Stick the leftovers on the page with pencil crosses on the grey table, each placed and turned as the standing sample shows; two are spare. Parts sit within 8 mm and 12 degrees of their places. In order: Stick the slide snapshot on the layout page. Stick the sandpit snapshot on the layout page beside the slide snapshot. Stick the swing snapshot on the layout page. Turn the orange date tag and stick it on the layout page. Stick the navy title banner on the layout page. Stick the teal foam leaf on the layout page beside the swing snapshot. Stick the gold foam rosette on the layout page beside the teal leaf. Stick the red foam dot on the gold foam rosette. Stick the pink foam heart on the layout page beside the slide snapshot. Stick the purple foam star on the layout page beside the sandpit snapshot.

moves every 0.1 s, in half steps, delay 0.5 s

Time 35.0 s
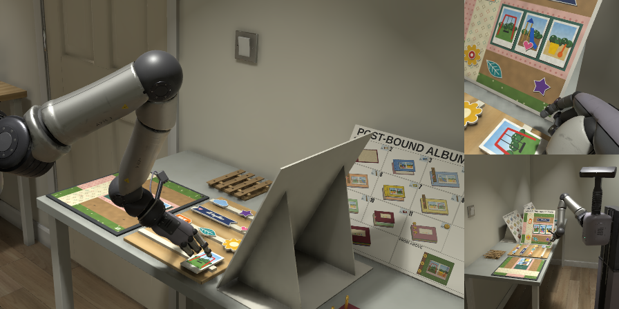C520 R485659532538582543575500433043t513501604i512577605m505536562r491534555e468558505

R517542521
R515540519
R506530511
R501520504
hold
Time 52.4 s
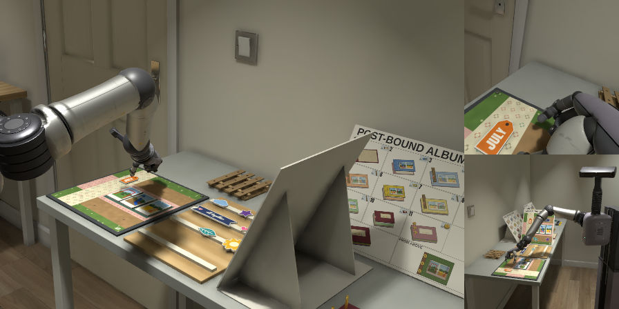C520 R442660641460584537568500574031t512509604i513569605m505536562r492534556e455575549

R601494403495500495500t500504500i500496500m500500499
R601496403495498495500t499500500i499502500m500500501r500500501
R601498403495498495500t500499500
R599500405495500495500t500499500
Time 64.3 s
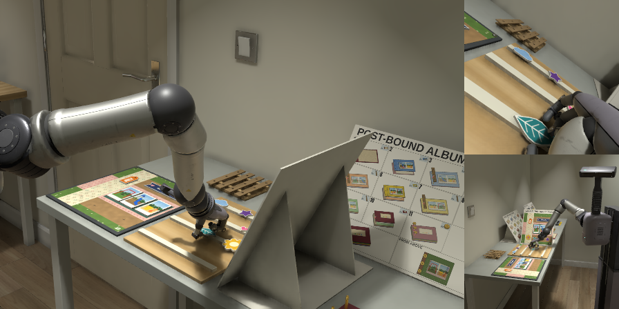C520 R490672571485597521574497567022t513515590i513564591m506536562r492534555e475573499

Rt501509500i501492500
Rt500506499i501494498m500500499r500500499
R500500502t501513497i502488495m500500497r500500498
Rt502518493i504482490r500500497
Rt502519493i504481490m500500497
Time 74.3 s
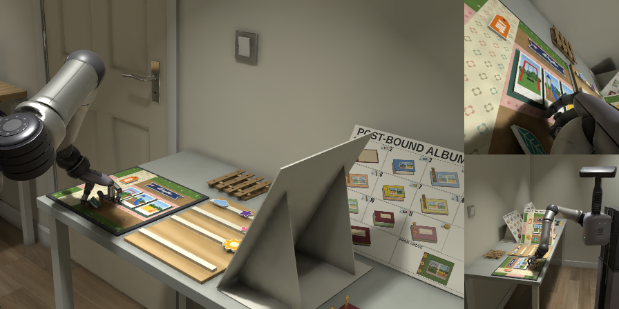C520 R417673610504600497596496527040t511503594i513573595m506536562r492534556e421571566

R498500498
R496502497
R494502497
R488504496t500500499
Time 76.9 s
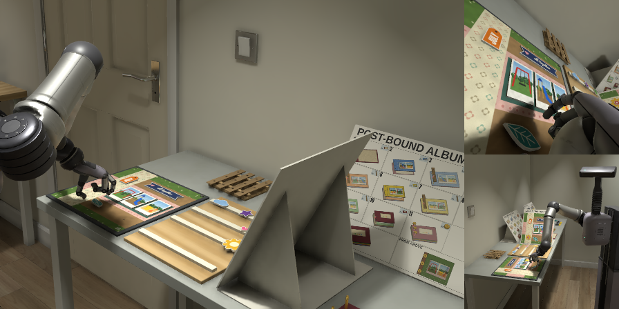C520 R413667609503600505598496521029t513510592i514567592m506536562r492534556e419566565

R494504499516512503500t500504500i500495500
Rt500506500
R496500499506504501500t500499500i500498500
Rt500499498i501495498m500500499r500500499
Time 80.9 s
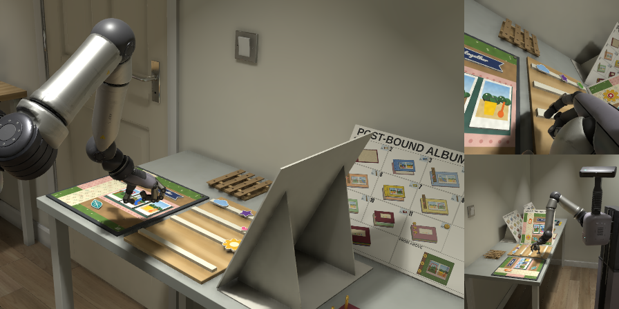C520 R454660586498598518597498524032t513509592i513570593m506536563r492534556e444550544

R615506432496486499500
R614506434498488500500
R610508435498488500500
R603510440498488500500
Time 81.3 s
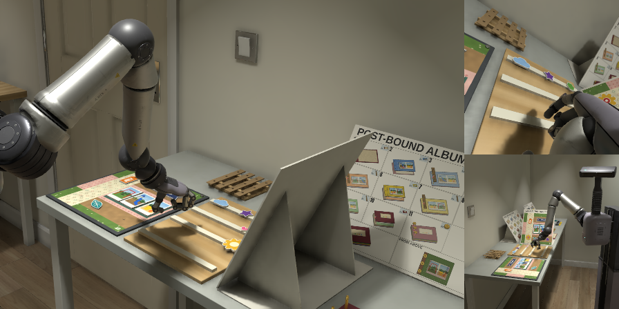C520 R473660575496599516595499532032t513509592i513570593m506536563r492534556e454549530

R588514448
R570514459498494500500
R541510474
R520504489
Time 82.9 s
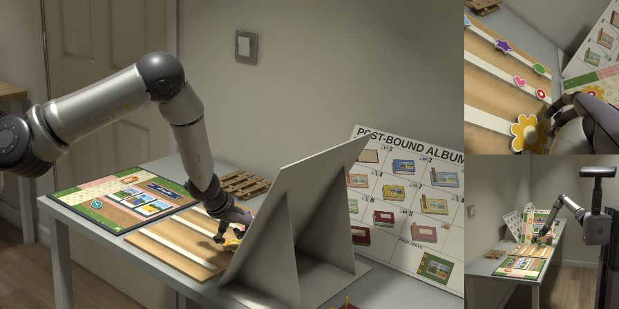C520 R506668556494599512590500543032t513509592i513570593m506536563r492534556e469560508

R498510500
hold
hold
hold
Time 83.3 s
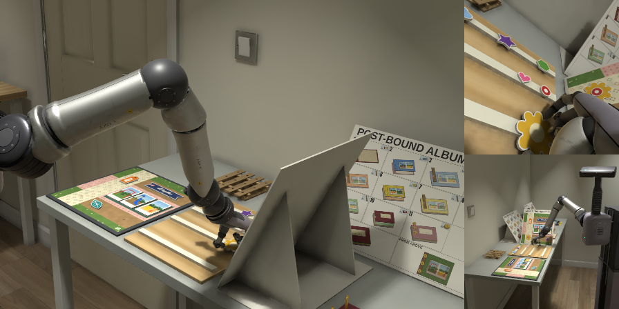C520 R506671556494599513590500543032t513509592i513570593m506536563r492534556e471563508

Rt500503499i500497499
Rt500508499i501492499m500500499r500500499
Rt501515497i502485496m500500497r500500497
Rt501515498i502485496
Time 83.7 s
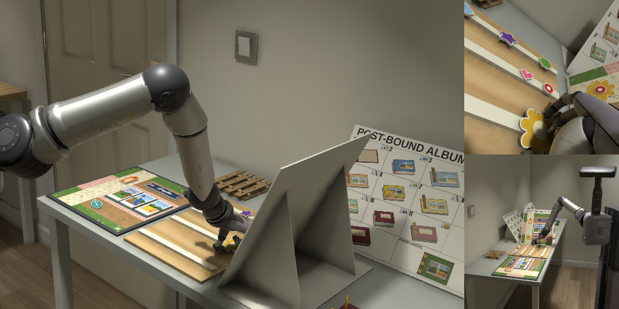C520 R506673556494599513590500543032t513509592i513571593m506536563r492534556e471564508

Rt501511499i501490498m500500497
R498502502t501511497i501489496m500500497r500500498
Rt501508498i501492498r500500498
Rt501506498i501494498m500500497r500500498
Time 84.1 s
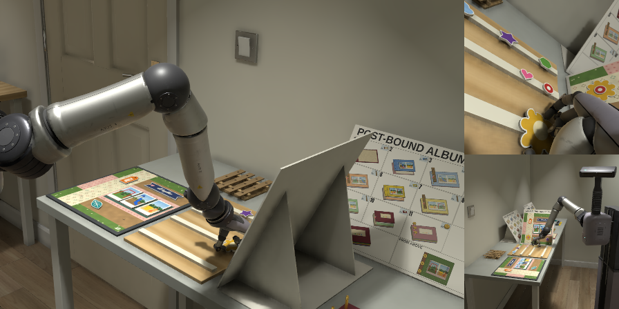C520 R506672556494599513590500543027t513512591i513566592m506536562r492534555e471564508

Rt501505499i501495499r500500498
Rt501503499i501496499m500500497r500500498
Ri500497499m500501499r500501499
Rt500502500i500498500m500501501
Rm500500502r500501501
Rt500501500i500498500m500500503r500500502
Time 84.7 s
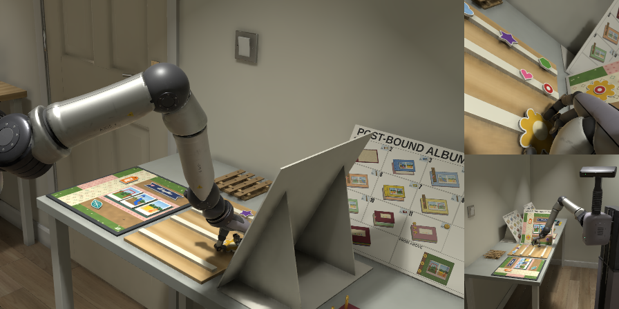C520 R506672556494599513590500543027t513512591i513567592m506536556r492534550e471564508

Rt501501500m500499503r500499503
Rt501504499i501495499
Rt501505499r500500501
R498502502
R498502502t501505499
Rt501506499i501494499m500501499r500500499
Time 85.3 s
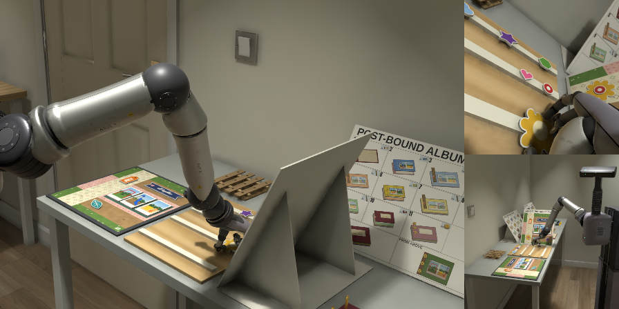C520 R506672556494599513590500543027t513512591i513567591m506537557r492535551e471564508

Ri501493499
Rt501507499i501492499m500501498
hold
Rt501509498i501491498r500501499
hold
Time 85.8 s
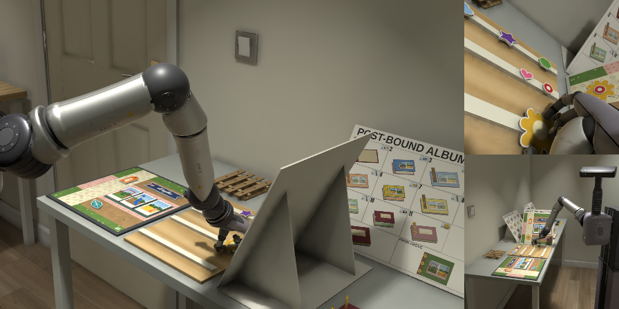C520 R506673556494599513590500543027t513513591i513567591m506537558r492534552e471564508

Rt501510498i501490497m500500499r500501498
hold
Rt501511498i501488497m500500498
Rt502512498i502487497m500500499
Rt502513497
Ri502486496
Rt502514497i502485496
Ri502485495
Rt502515496i503484495
hold
Rt502517495i503483494
hold
Rt501518495i502481494
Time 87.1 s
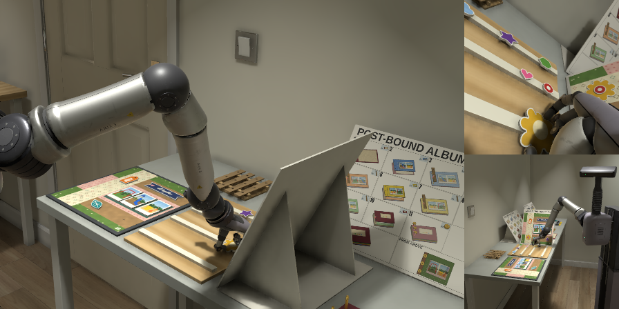C520 R506672556494599513590500543027t513513591i514567592m506537555r492535549e471564508

hold
Rt502519494i503480492m500500499r500500499
R500502502
R500500502
R500498502t503521493i504478491m500500499
hold
R500496502500502498500
Rt503523492i504477490m500500499r500501499
hold
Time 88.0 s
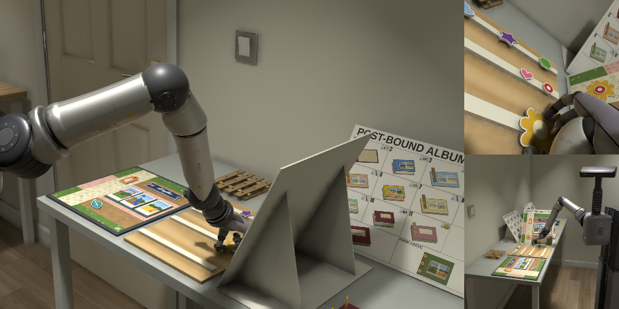C520 R506672556493599513590501543026t513513591i513567592m506537554r492535548e471564508

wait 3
R497498504500496498500
R498500502500494498500
R498500502500490498500t502522492r500500499
R498500502500486498500
R498500502500484500500i503478490
R498500502500484500500
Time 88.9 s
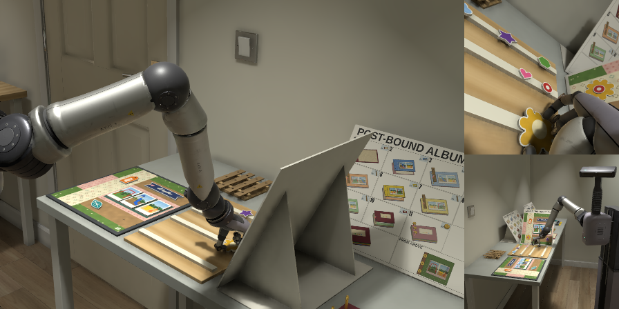C520 R506672556494599513590500543026t514513592i514567592m506537553r492536548e471564508

hold
hold
Rt498521492i504479491
Rt498520493i504480492
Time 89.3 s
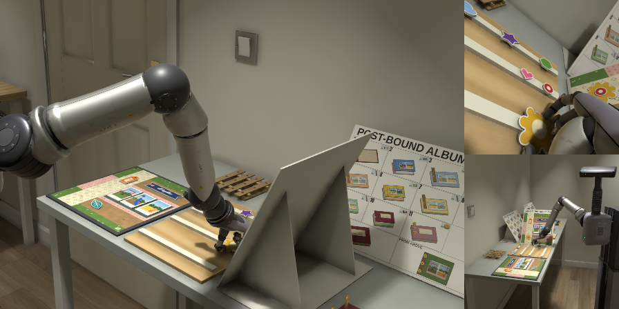C520 R506672556493599512588500548026t515513592i514567592m506537553r492536547e472564506

Rt497519493
Rt497517494i503482494
Rt496515495i503484495
Rt496514495i503485495
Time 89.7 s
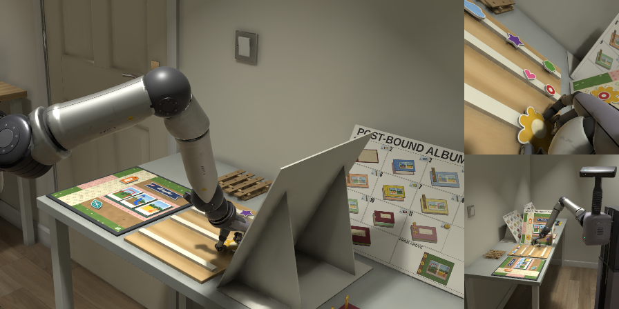C520 R506672556493599512585500552026t517513592i513567592m506537553r492536547e472565505

Rt496517494i503482494
Ri503481493
Rt497523491i504476490
Rt497524490i505475488
R497498504
Ri505476489
R497498504500500500500t496522491i504477490
R496498501500508498500
R496500501500512498500t496521491i504478490
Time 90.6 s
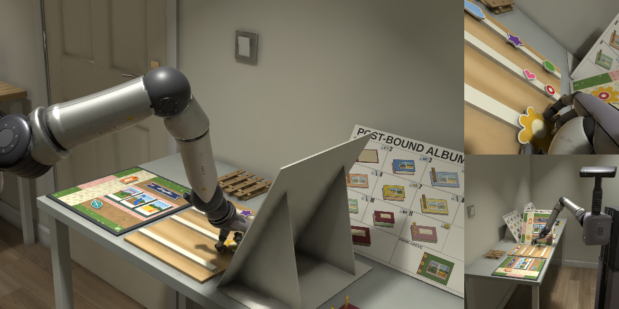C520 R506672556493599512586500552026t517514592i513567592m506537553r492536547e472565505

R498500500500516498500t496520492i504478491
R498500500500516500500
R498500500500514500500t498519492
R498500498500510498500t500523491i505475488
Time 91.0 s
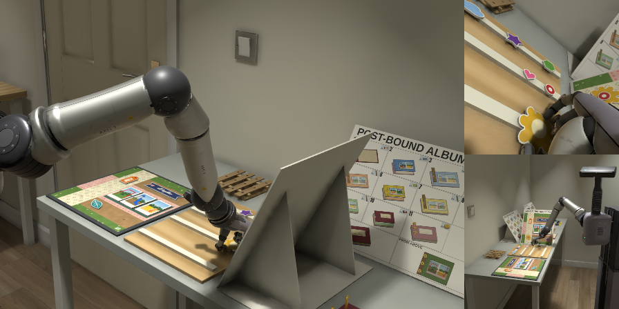C520 R506672556493599512586500550026t516514592i513567592m506537553r492536547e472565505

R500500498500506498500t501523490
Ri504474487
hold
Ri500474487
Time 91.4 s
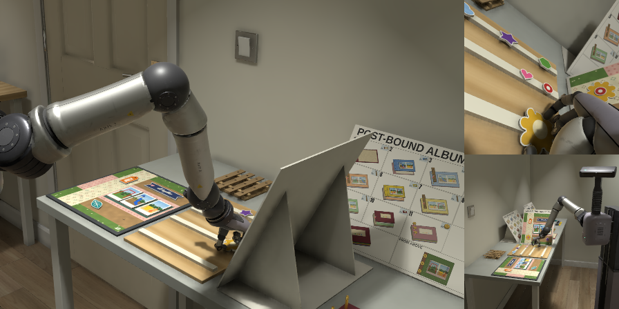C520 R506672556494599513591500542026t512514592i513568592m506537553r492536547e471564509

hold
hold
hold
Rt503517494i503486496m500501499
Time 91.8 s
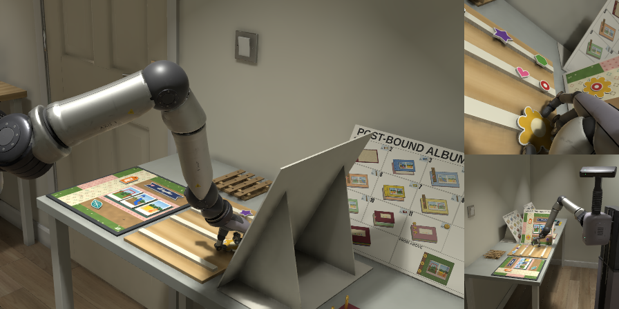C520 R506672555495599513592500539026t515514592i519568593m506537553r492536547e471563510

Rt502507500i500495503
Rt503500503i499502506
R498498500t502496503i498504505
R498496500t501493503i499505502
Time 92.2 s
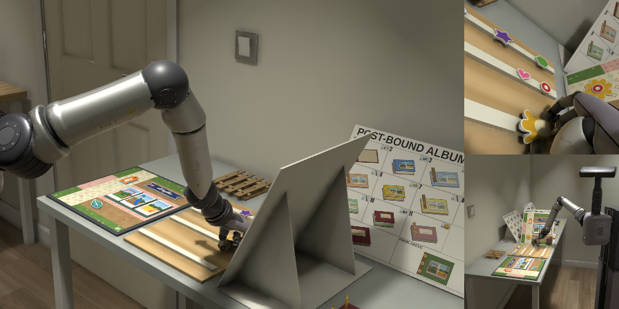C520 R507672556495599513592500540002t512529586i516550585m506537553r492536547e471563510

R498494502t500497503i500500501
R498490502i500499501m500499502r500499501
R498486502t499489503i498509502m500498510r500498508
R498484500t499486501i498512502r500498508
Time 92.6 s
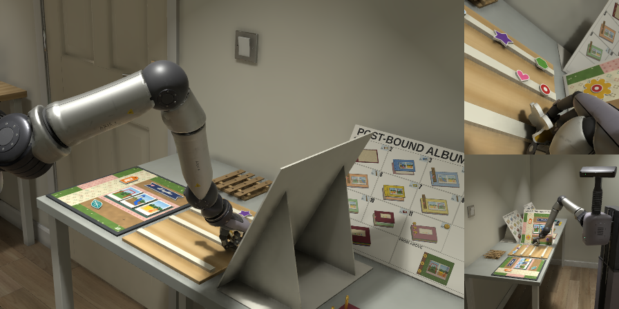C520 R506672556495599513592499540000t514533587i516548589m506538552r492536547e471563509

R498486500t499483501
Rt499488500r500500503
Rt500492499
hold
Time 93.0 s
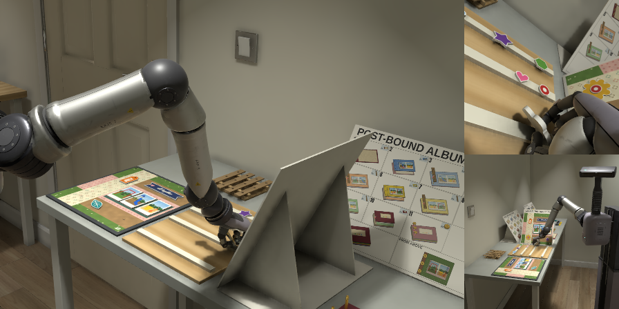C520 R506671556495599513592500540001t514530590i516549590m506538553r492536547e470563509

Rt500500499
Rt500502499
Rt501503499
Rt501504499
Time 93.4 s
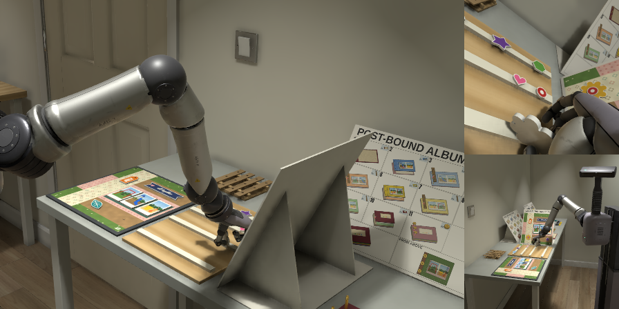C520 R506669556495599513592500540025t513511591i514561592m506536562r492534555e470561509

Rt502504500
Rt501504500
Rt501503500
hold
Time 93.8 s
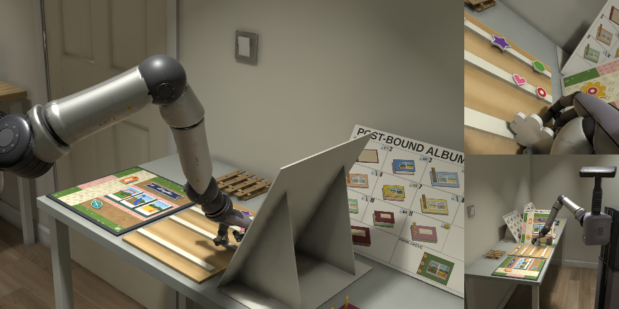C520 R506669556495599513592500540024t514512590i514561592m506536562r492534555e470561509

Rt500502500
hold
R496496501
R493486503t499500500
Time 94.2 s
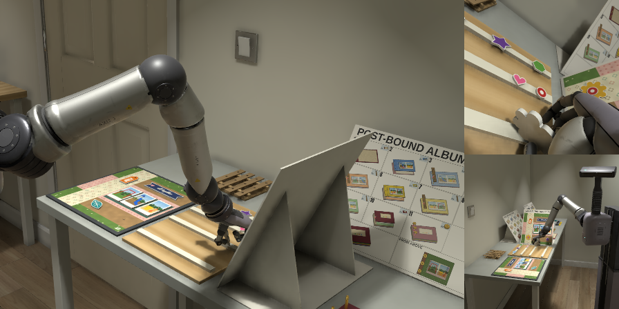C520 R506669556495599513592500540019t515517590i514561592m506536562r492534555e470561509

R486474510500498498500
R472464520496494497500
R456462531495490495500t499499500
R442464543493486493500
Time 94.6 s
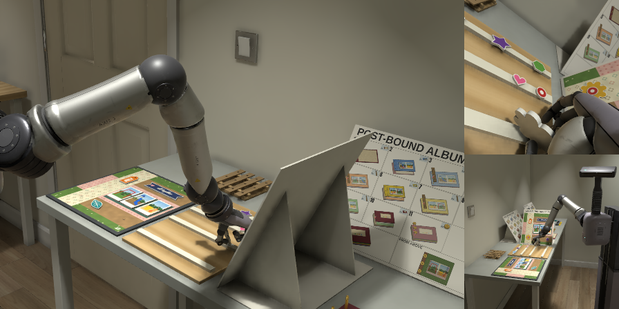C520 R506669556495599513592500540018t515518590i514561592m506536562r492534555e470561509

R433468550493484491500t499499501
R426474555491484490500
R422478556491482490500
R420482558491482490500
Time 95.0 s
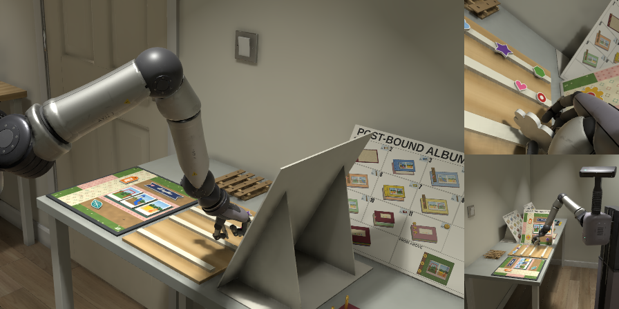C520 R503665559496599511591499542018t514518590i514561592m506536562r492534555e466556512

R420486558491482490500
R419488560491482490500
R419490560491482490500e439488565
R419490560491482490500e435490560
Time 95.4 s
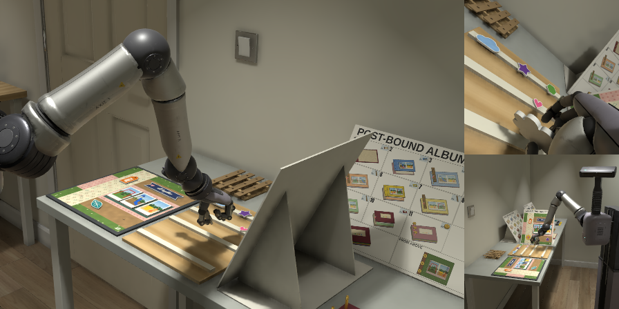C520 R491660567500600507586496551019t514517591i514561592m506536562r492534555e459550523

R420492558491482490500e429492559
R420492558493482491500e421494560
R420494558493482491500e416496557
R417494559491482490500t500500499e410500554
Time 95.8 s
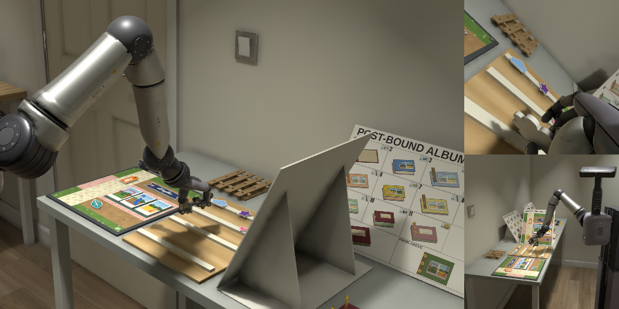C520 R479658577506600502580494560019t514517591i514561592m506536562r492534555e449547535

R419494560491482490500e405502549
R418496557491482490500
R418498557491482490500
R418500557491482490500e420512527
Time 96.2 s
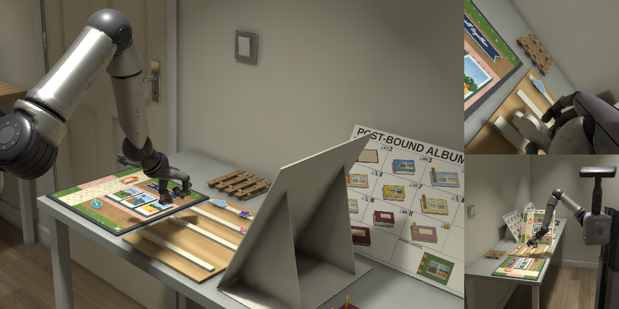C520 R466657587511599499573493568019t514517591i514561592m506536562r492534555e436546545

R419500560491482490500e444514519
R420500558493482491500e467514515
R422500558493480491500t500500501e479516515
R420500558491480490500e493518515
